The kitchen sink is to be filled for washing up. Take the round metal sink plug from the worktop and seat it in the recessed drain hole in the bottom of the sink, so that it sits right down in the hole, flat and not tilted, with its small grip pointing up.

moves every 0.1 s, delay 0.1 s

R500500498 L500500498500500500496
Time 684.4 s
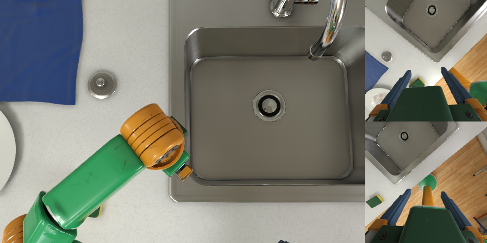C580 R544657217499600500571501430080e554616170 L492668261500600500571500429080e456623227

L496504502502498499500
L490509507505495498496
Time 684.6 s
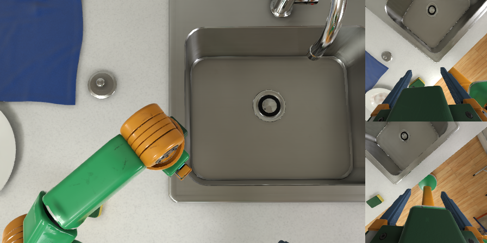C580 R544657217499600500571500430080e554616170 L492668261500600500571500429076e456623227

L483516513508492497500
L478521518510490496496
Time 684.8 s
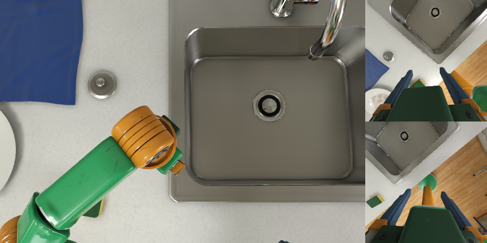C580 R544657217499600500571501430080e554616170 L490671263502600504574501433072e454625227

L476523520511489496500
L476523521511488496496
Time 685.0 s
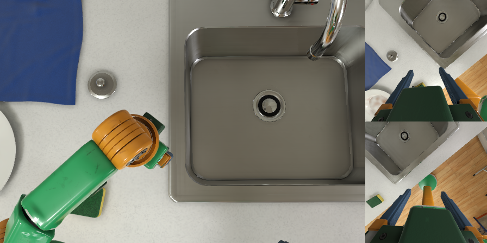C580 R544657217499600500571501430080e554616170 L484676268505599512579503439068e448629226

L477523521511488496500
L476524521512487496496
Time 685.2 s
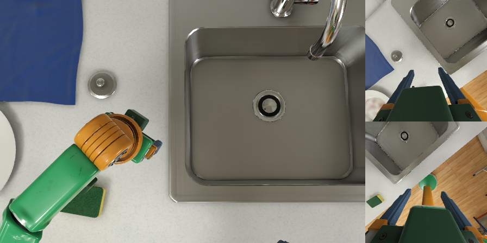C580 R544657217499600500571501430080e554616170 L479681273508598520585504447064e443634224

L475524521512487497500
L474523521512487497496
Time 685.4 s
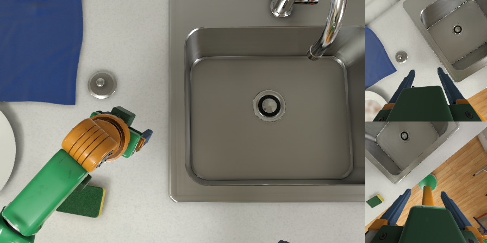C580 R544657217499600500571501430080e554616170 L474686278509595529589505455060e440638220

L475523521512488496500
L476523521512488496496
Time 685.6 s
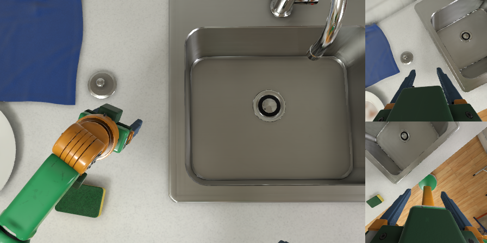C580 R544657217499600500571501430080e554616170 L469691282509592537593506464056e438641217

L475524522512487496500
L476524522512487496496
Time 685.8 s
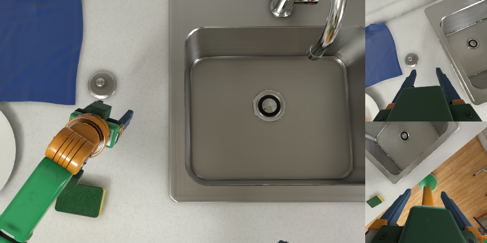C580 R544657217499600500571501430080e554616170 L464696287509588546596505473052e436643214

L478523521511488497500
L480521521510488497497
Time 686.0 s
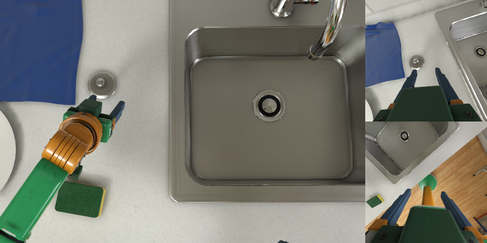C580 R544657217499600500571501430080e554616170 L459702293507584554598503482048e435645213

L485518518509490497500
L491515514508492498500
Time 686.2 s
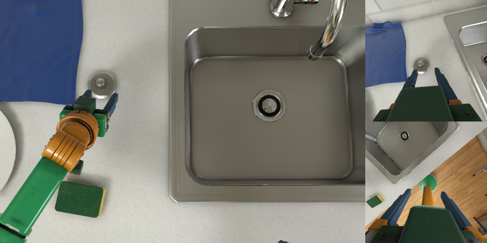C580 R544657217499600500571501430080e554616170 L455706297505580560599501490045e435647214

L495509508505495499500
hold
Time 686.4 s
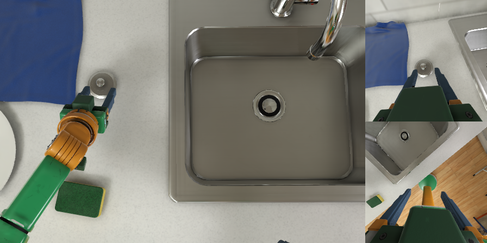C580 R544657217499600500571501430080e554616170 L453709300503577564600500495045e435648216

hold
hold
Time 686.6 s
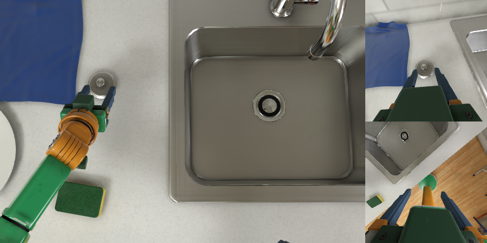C580 R544657217499600500571500430080e554616170 L453710301503577564600500495045e435649216

hold
hold
L499499498
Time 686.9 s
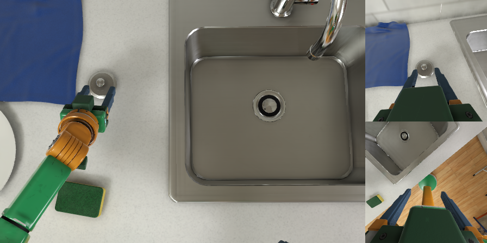C580 R544657217499600500571500430080e554616170 L453710300503577564600500496045e435649216

hold
hold
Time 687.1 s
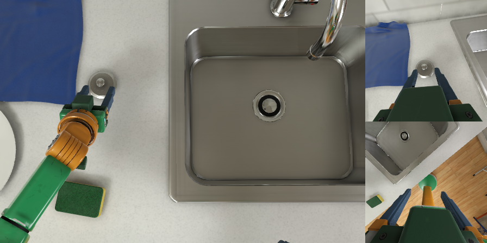C580 R544657217499600500571500430080e554616170 L453709300503577564600500496045e435649216

L500500499500499500497
L499504502
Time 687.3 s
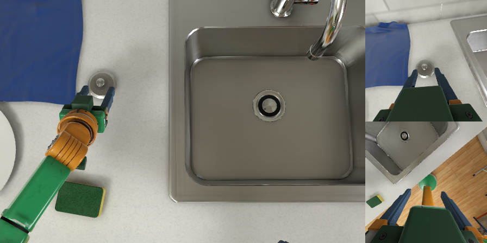C580 R544657217499600500571500430080e554616170 L452709300503577564600500496045e435649216

L498508507500500500496
L498511511
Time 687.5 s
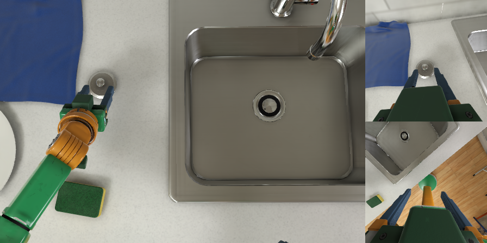C580 R544657217499600500571501430080e554616170 L452711301502577564600500496040e435649217

L498513512
L498512510
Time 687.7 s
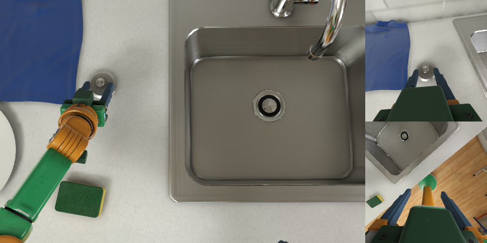C580 R544657217499600500571501430080e554616170 L452713304503577564600500496040e435650219

L500509508501500500496
L500506505
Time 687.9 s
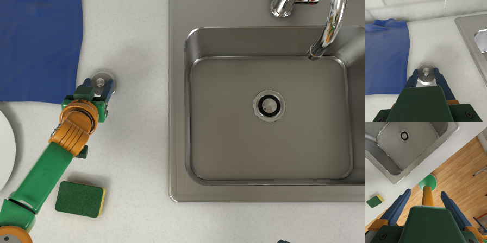C580 R544657217499600500571500430080e554616170 L451716307503577564600500496036e436652222

L500503502
L500502500
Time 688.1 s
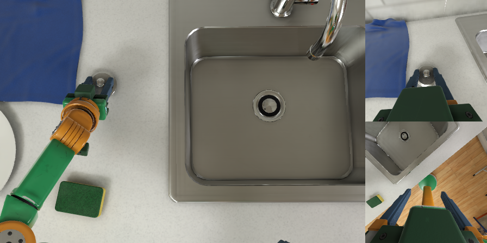C580 R544657217499600500571501430080e554616170 L451717308503576564600500496036e436652224

hold
hold
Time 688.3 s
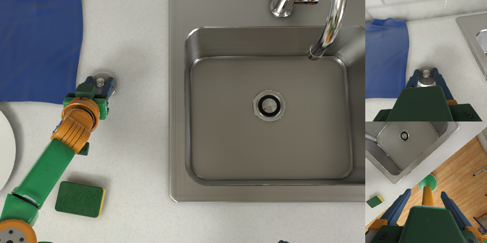C580 R544657217499600500571501430080e554616170 L451718308503576564600500496036e437653224

L500499498500500500464
hold
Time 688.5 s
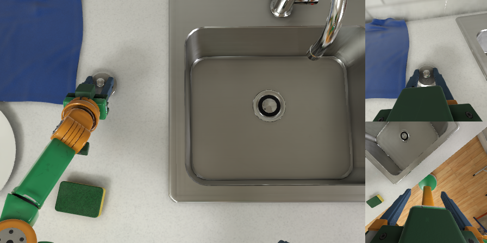C580 R544657217499600500571500430080e554616170 L451718308503576564600500496036e437653224

hold
hold
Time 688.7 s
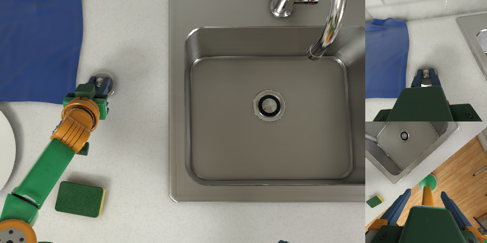C580 R544657217499600500571500430080e554616170 L451718308503577564600500496019e437653224

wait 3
L501499499
hold
L501499498
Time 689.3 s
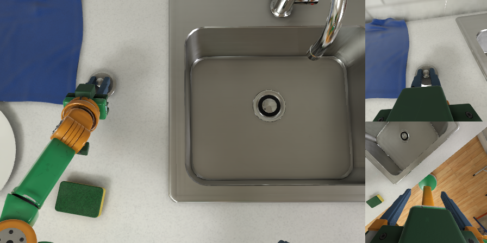C580 R544657217499600500571500430080e554616170 L451718308503577564600500496019e437653224

hold
hold
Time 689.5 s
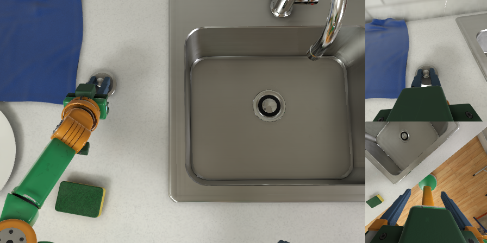C580 R544657217499600500571500430080e554616170 L451718308503577564600500496019e437653224

hold
L505490498
L511480498500501500500
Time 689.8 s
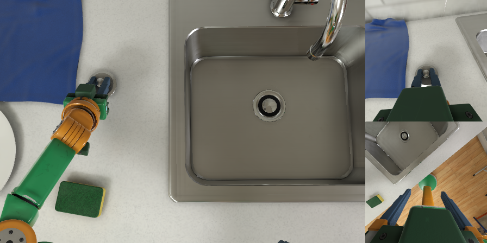C580 R544657217499600500571500430080e554616170 L451718308503577564600500496019e437653224

L524476498501504500500
L537478497501506500500
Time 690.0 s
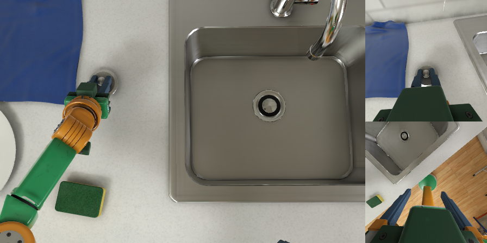C580 R544657217499600500571500430080e554616170 L453714308503577564600500496019e436652223

L547482497501507500500
L552487498500508500500
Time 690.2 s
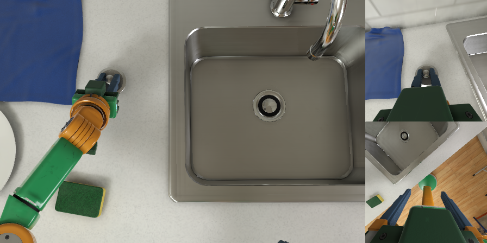C580 R544657217499600500571500430080e554616170 L461709307505577564600501492019e437651224

L555492498500508499500
L556495497501508499500
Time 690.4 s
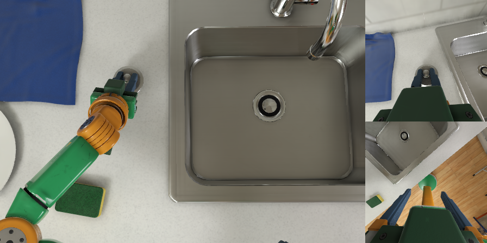C580 R544657217499600500571500430080e554616170 L471706307508577564599501487019e438652228

L556497496501508499500
L556499496500508499500
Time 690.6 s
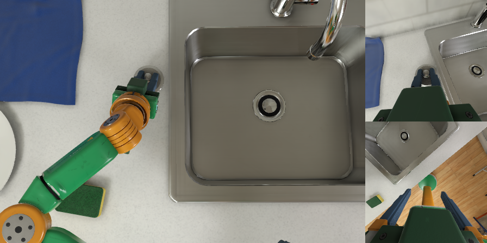C580 R544657217499600500571500430080e554616170 L483705307511577563598501481019e441654233

L555503497500508499500
L554507497501508499500
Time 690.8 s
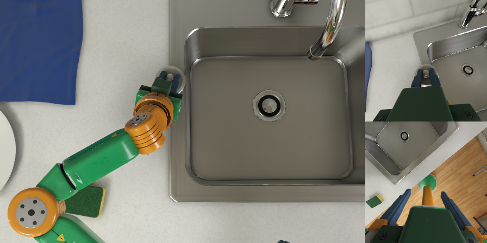C580 R544657217499600500571500430080e554616170 L495706306515577562597501476019e445657239

L554512496501508499500
L552515496501508499500
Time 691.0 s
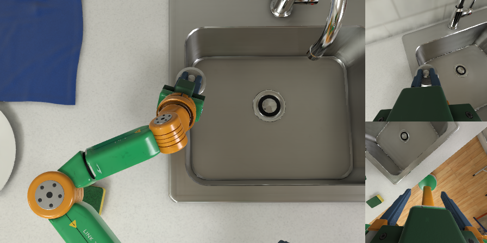C580 R544657217499600500571500430080e554616170 L506707306518577561596501471019e451661245

L550520496501508499500
L548525496501508500500
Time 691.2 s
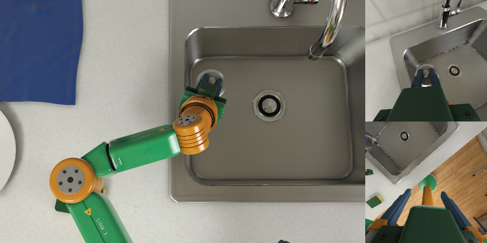C580 R544657217499600500571500430080e554616170 L517711306522577560594501466019e458666250

L546529497500508500500
L543532497500508499500e530516507
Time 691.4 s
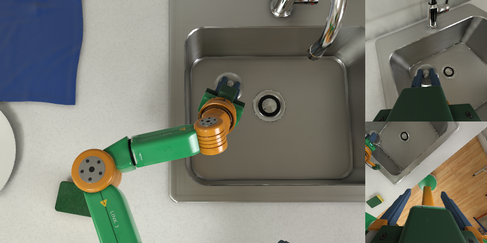C580 R544657217499600500571500430080e554616170 L528716305525577559592501461019e465670253

L540535496501508499500
L538537496501508500500
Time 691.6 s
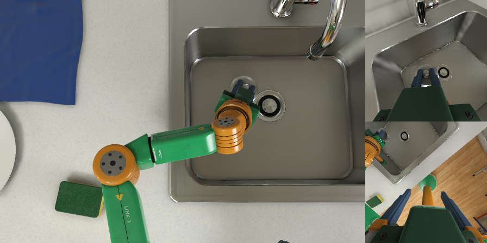C580 R544657217499600500571500430080e554616170 L537724305528577557590500456019e472674255

L535539496500508500500
L533540496500508499500
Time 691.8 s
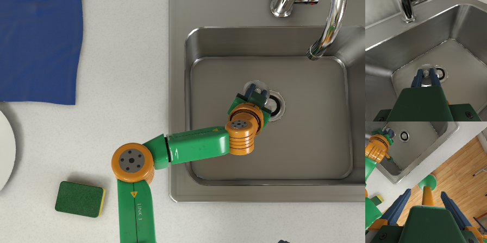C580 R544657217499600500571500430080e554616170 L545732305531577556587501451019e479678255

L529540497501508499500
L525538497501507500500
